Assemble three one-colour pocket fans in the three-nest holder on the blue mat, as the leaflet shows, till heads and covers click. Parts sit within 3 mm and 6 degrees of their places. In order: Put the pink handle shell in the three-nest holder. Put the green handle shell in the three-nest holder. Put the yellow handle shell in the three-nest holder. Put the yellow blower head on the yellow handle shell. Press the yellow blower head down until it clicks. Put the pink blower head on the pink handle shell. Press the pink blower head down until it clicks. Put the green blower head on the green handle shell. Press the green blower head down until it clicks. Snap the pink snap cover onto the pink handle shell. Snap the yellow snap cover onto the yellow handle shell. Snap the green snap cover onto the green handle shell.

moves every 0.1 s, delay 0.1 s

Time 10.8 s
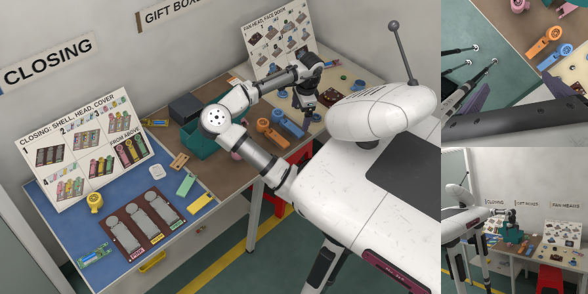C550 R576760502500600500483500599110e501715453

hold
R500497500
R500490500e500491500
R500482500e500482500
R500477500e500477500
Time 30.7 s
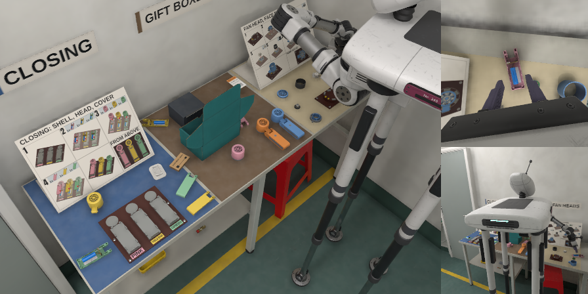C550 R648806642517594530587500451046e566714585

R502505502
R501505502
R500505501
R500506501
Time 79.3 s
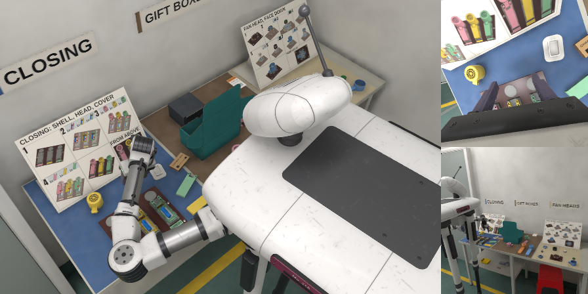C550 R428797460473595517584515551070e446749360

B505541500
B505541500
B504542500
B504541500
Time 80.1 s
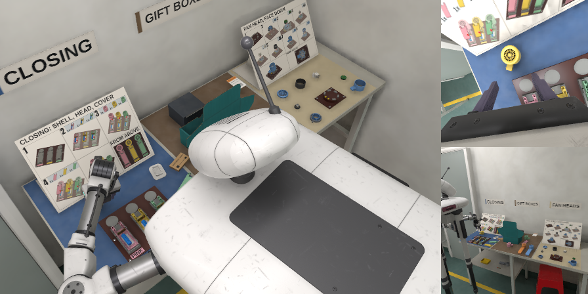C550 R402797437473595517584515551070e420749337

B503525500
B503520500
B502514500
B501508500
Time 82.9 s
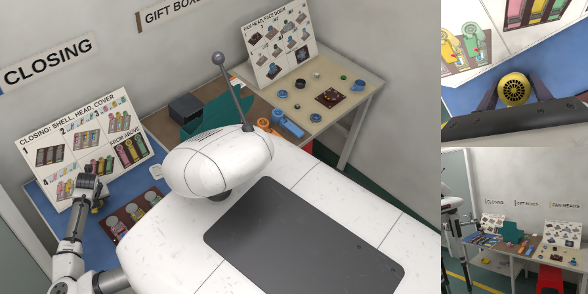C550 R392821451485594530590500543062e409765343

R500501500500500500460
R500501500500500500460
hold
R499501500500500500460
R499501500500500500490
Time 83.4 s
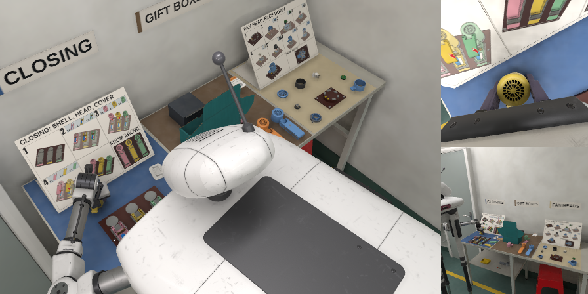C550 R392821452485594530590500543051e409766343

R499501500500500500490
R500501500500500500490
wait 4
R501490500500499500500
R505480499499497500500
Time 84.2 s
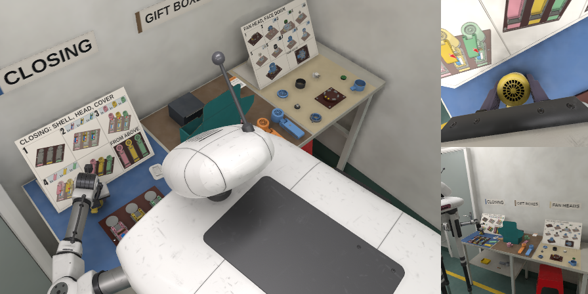C550 R392820451485594530590500543051e409766343

R520476499499489500500
R535479498499481500500
R546486497499475500500
R550492497499473500500
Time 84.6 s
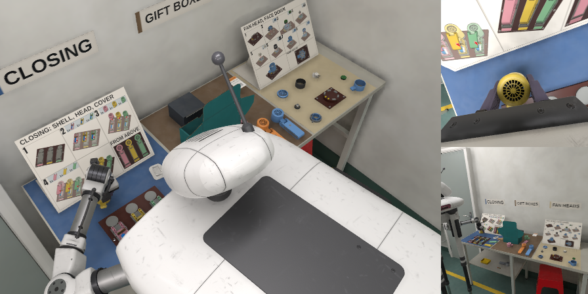C550 R403811451479594526580501561051e407763345

R550497498500474500500
R545501498501476501500
R530509498501484501500
R515515499500492500500
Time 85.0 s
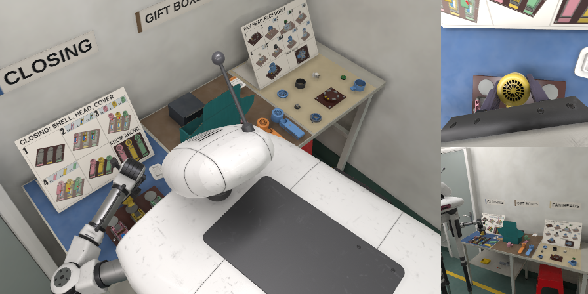C550 R423810449470594518553501585051e407769354

R505511499
hold
R500500500
hold
R500501500
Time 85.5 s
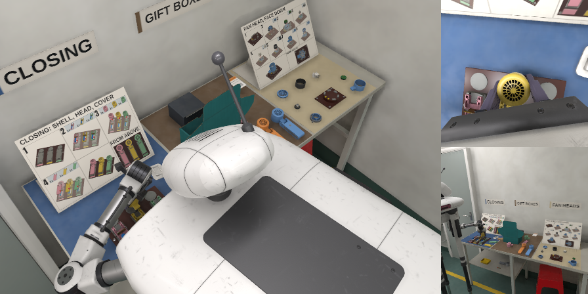C550 R425814449470594516549501587051e408772356

R500502498
R500502496
R499502495
R499503495
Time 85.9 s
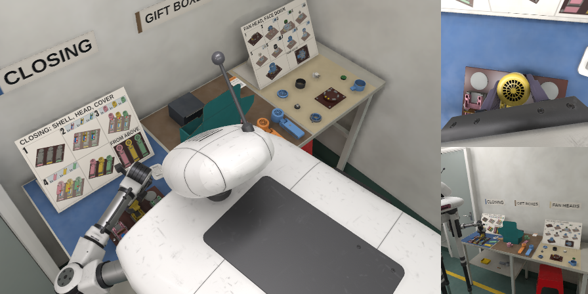C550 R425815448470594516549501587051e409772355

R500503495
R500503496
R500504497499500499500
R500505498
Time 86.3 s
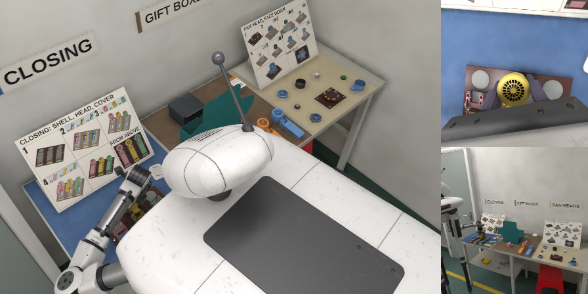C550 R424816446470594516549501587051e409772353

R500505499500500500500
R500503500
R500502500500500500511
hold
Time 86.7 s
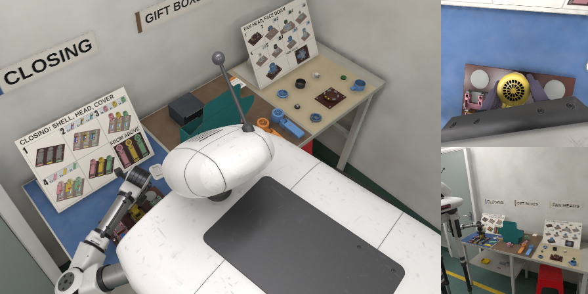C550 R424817446471594516549501587051e410773353

hold
hold
hold
hold
hold
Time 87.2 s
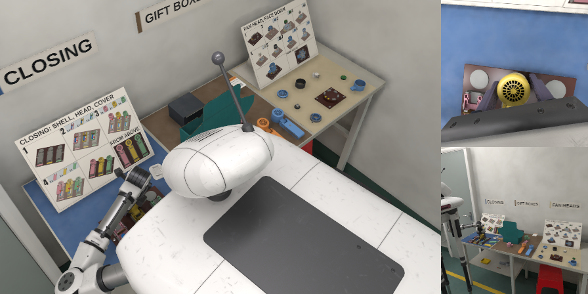C550 R424818446471594516549501587062e410773352

hold
R503498498498503498500
R506495495495506495500
R508493492493508493500
R509492491492510491500
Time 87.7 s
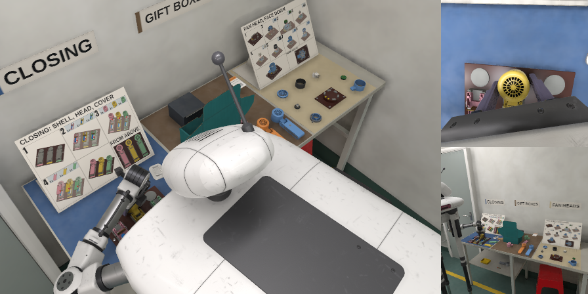C550 R426817444476596513554502584062e409772353

R509491490492511490500
R509491490492511490500e492481499
R510491490492511490500e490475500
R509491490493510490482e493480501
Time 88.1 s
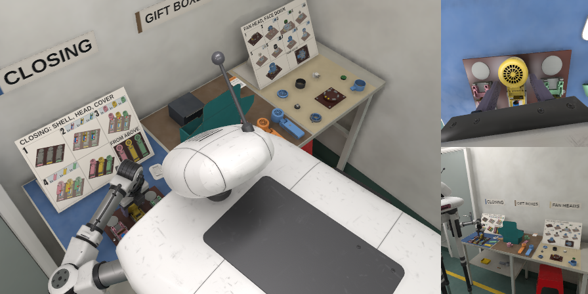C550 R430813440491600504568503574062e407767353

R508492492495508491500
R505494494496506493500
R503497497
R501499499499501499500
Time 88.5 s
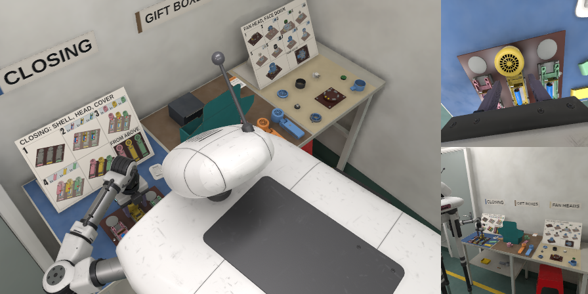C550 R433810437503600497576500566050e405761353

R500500500500501500500
R500500500500500500460
R500501500500500500460
R500501500500500500470
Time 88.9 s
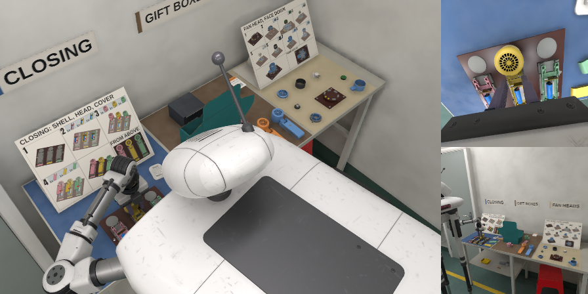C550 R433810437503600496576500565023e405761353

R500500500
hold
hold
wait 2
R499506501
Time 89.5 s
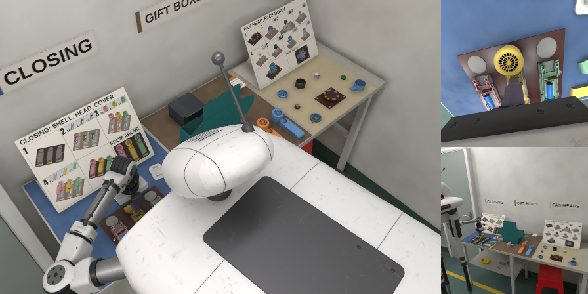C550 R433810437503600496576500565000e405761353

R499512502
R500512501
R500509500
R500508499
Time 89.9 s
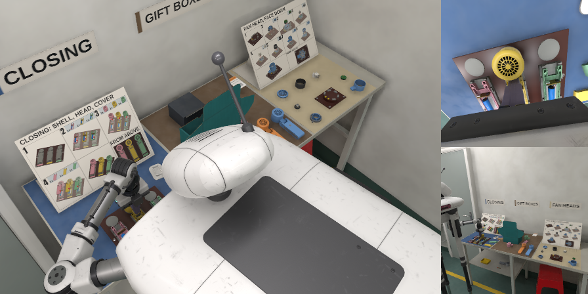C550 R433813437503600496576500565000e405763353

R499510499
R499513499
R499515499
hold
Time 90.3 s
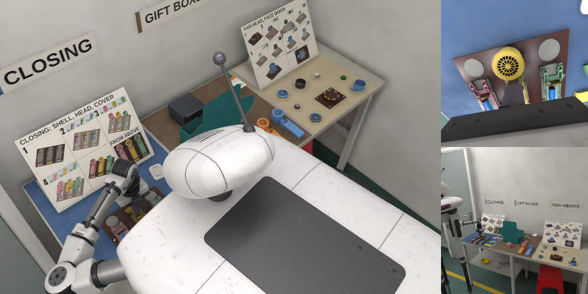C550 R433814437502600497576500565000e406763352

hold
R500495500499500500500
R503476502500500500540e493481503
R518465508504503500540e492477511
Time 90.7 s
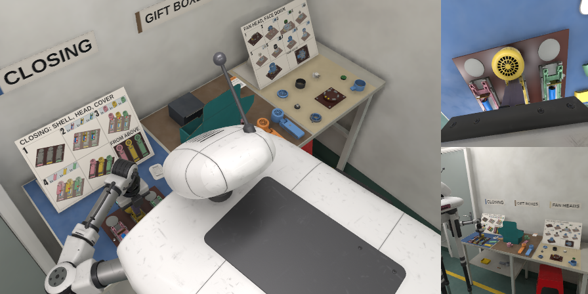C550 R433813437502600497576500565000e406763352

R536468515506506501540
R549482521508508501540
R554492524509509501540
R556497525509509501538
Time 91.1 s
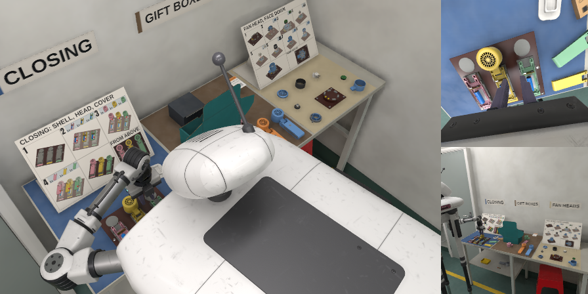C550 R446801443501600505581496559032e403757361

R557499525509509502500
R556500527509509502500
R554500529509509502500
R553501531508509503500
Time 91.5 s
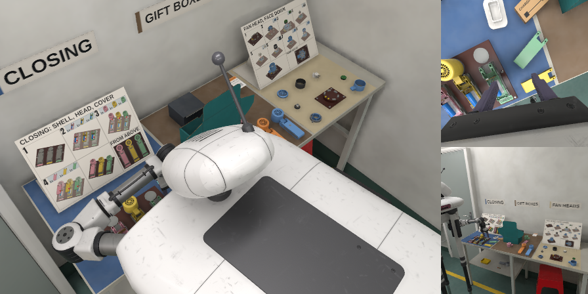C550 R470800454500598519588492547070e405760383

R552501534506509503500
R550500537505509503500
R547500539505509503500
R544500542504509504500
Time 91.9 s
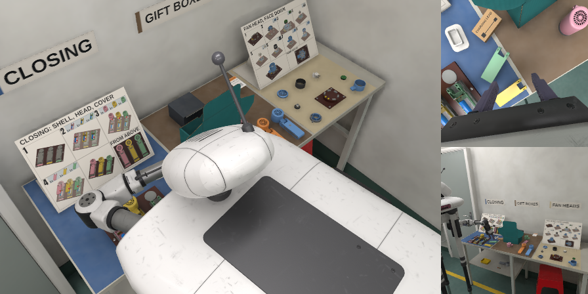C550 R493800468498596528594492534070e415760410

R542500544503508504500
R539501545502508503500e538488544
R537502544502508503500
R534504543502508503500
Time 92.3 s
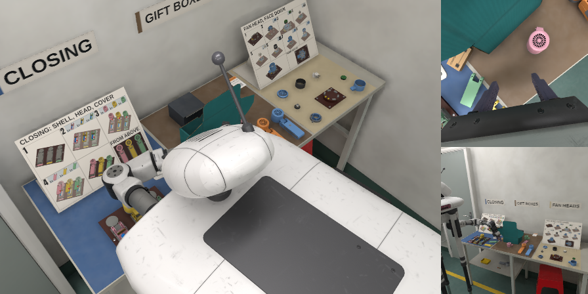C550 R511801486497595532598496522070e431756432

R530508539501507503500
R520513530501505502500
R509515520
R502510510501501500500
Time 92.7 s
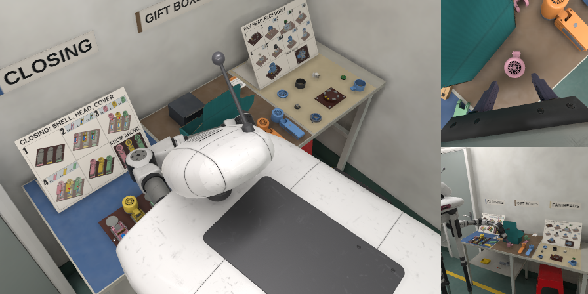C550 R525804502496594533599500512070e446754443

hold
hold
hold
R497509504500501500492
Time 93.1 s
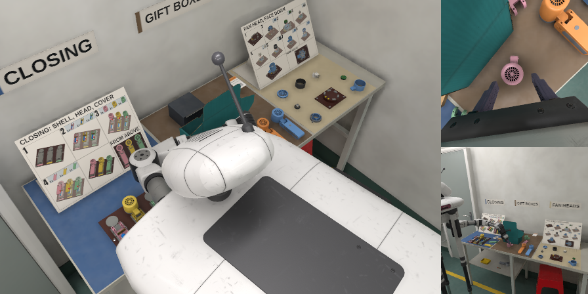C550 R525806504496594534599500511070e447755443

R495518508499502500500
R495523509
R498524509
R499523508
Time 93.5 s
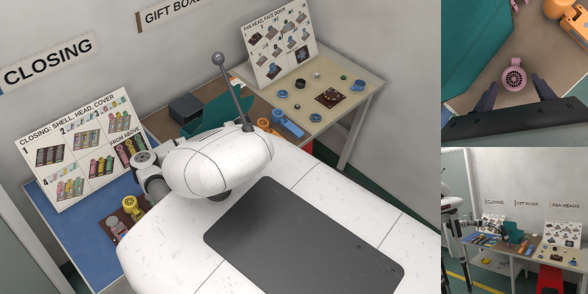C550 R524813507497594533600500509070e447758443

R499520507
R500512504
R500504501
hold
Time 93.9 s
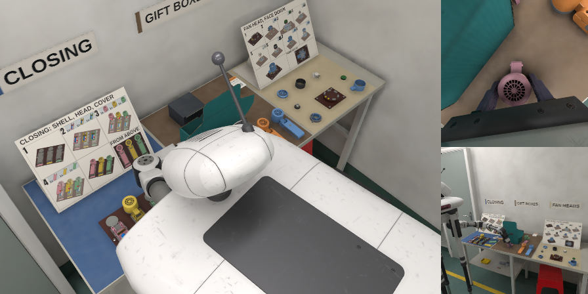C550 R524821510497594533600500509062e449762443

R500501500500500500460
R500501500500500500460
R500501500500500500460
R500501500500500500490
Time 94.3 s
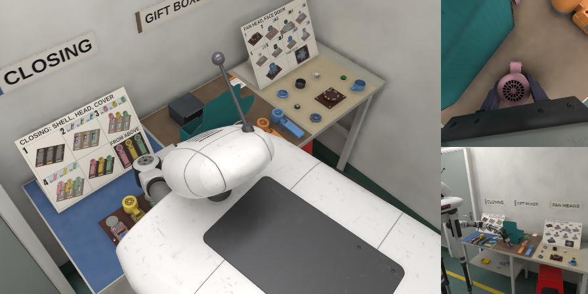C550 R524821510497594533600500509051e449762442

R500501500500500500490
R500501500500500500490
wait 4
R500487497
R500472494e495485502
R498456489500497499500e491479501
R495447483500493497500e488478499
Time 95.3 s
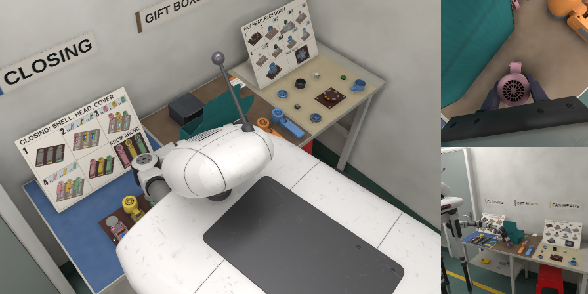C550 R524815508497594534600500509051e447759443

R490445477500487495500
R485448471500480493500
R477455465500472491500
R471464461499465489500e471492480
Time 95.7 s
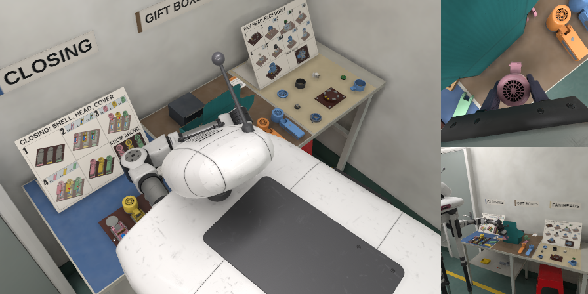C550 R520793499498594534596493527051e440752440

R468476461499462487500e465477475
R467486461499461487500e463480470
R466493462499460487500e465487466
R466498463499460487500e469495464
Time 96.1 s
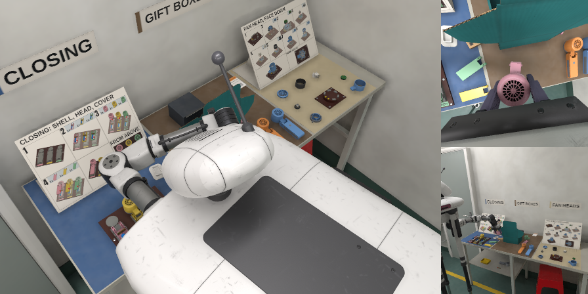C550 R507781482497595532566478572051e427745430

R465500465499460487500e470498460
R465501467498460486500e470498455
R463500469497460486500e473502452
R463501470496460487500e479511453
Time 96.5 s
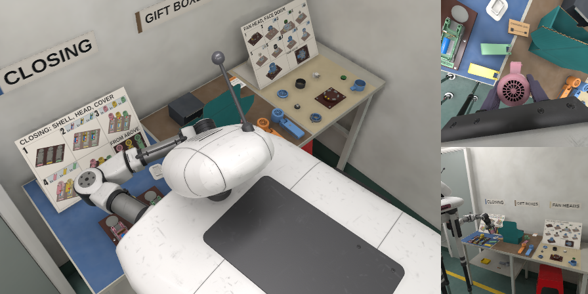C550 R492781468498596529510471595051e413744413

R462500472495460487500e479502448
R461500474494461487500e482496446
R460500476493461488500e487502449
R460500478492461488500e491510450
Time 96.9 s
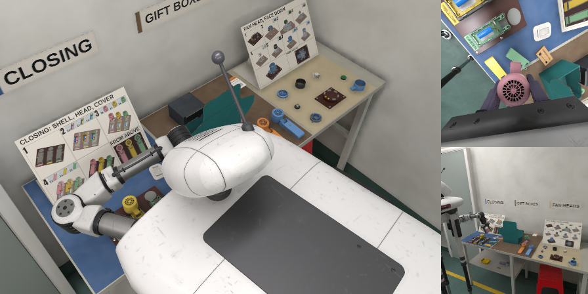C550 R475781456501597522450481585051e404745390

R459501479491461489500
R459500480490462490500e496495455
R458500482489462491500e497483459
R458500483487462492500e498485464
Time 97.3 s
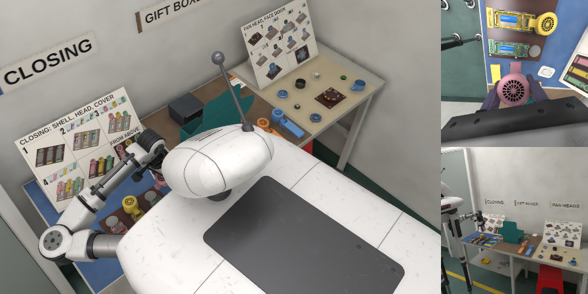C550 R458781447508599512410502544051e401747370

R457501484486462492500e501493473
R457501485486463493500e502490479
R458504486485464495500e501476481
R459508485484464497500e500475485
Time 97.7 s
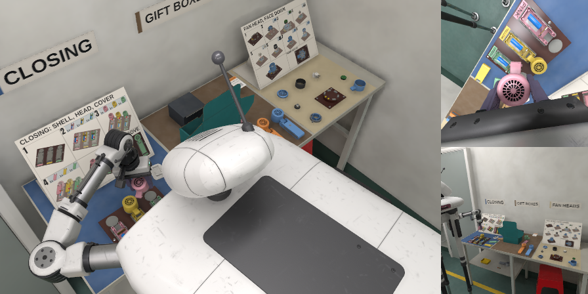C550 R439781440517599499402516486051e401742357

R460516486484465498500e501489489
R462523487485468498500e501500494
R467531489486472499500
R473540490488477501500
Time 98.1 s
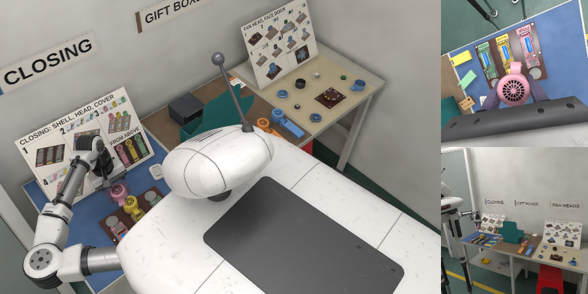C550 R422787434525596487424511437051e401736352

R481544493491484501500
R488545496494491501500e501518503
R495538498497496501500e501515502
R498529499e501512502
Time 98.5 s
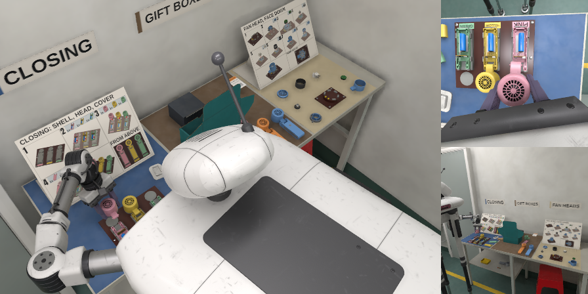C550 R413806431529594480443500418051e401743353

R500516500e501508499
R500505501e500501500
R500500500500499500500
hold
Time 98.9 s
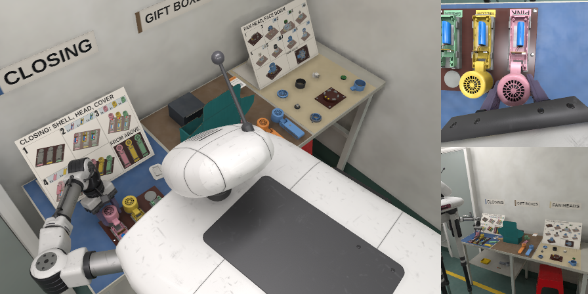C550 R413814431529594480443499418051e402747353

hold
R500500500
R500502500501501500500
R499504500501501499500
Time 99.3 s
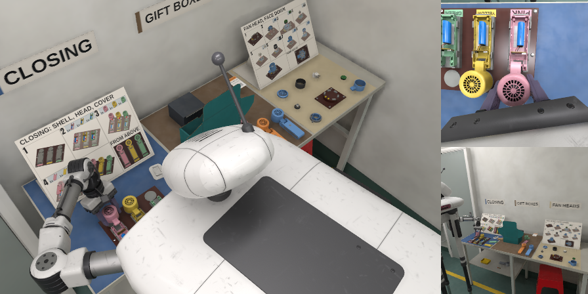C550 R413814431529594480444499417051e402747353

R498506500
R498506501501501499500
R499506501
R499505500501500500500
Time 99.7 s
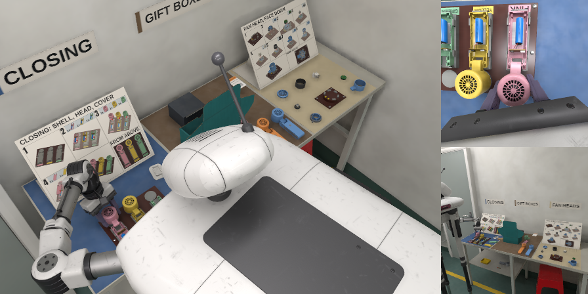C550 R412816431530593481443501418051e402748353

R500505500
R500506499
R500505499
R500500500
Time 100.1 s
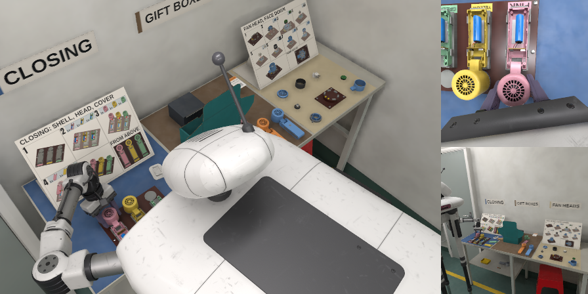C550 R412818431531593481443502418051e402749353

hold
hold
hold
hold
hold
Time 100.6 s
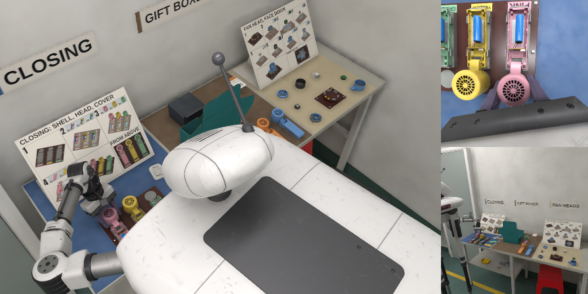C550 R412817431530594481443502418051e402749353

R500500500500500500511
hold
hold
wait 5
R502498497503503502500
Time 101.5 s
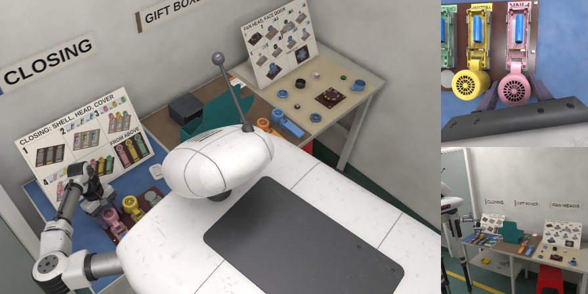C550 R412817431530594481443502418062e402749353

R504495494506506505500
R507492492508508508500
R508491490509510509500
R508490489509511510500
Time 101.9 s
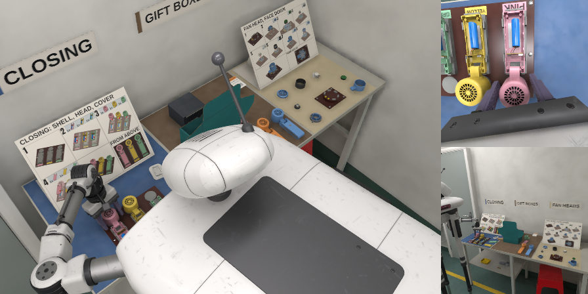C550 R414816429522597487437504423062e403748347

R508490490508510510482
R507492492506508508500
R505494494504506505500
R502497497503503503500e502493494
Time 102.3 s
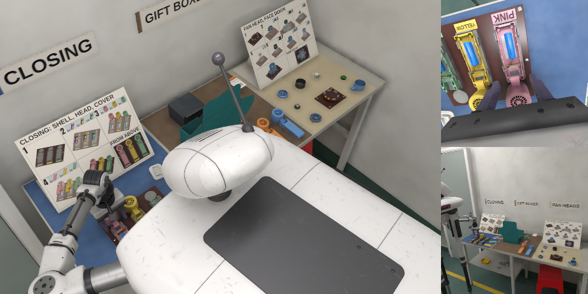C550 R417812425507600496426503433062e405745337

R501499499501501501500
hold
R500500500500500500460
R500500500500500500460
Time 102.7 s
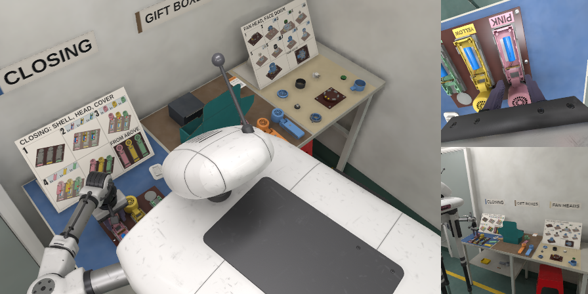C550 R418811424504600498424502435044e406743335

R500500500500500500470
hold
hold
hold
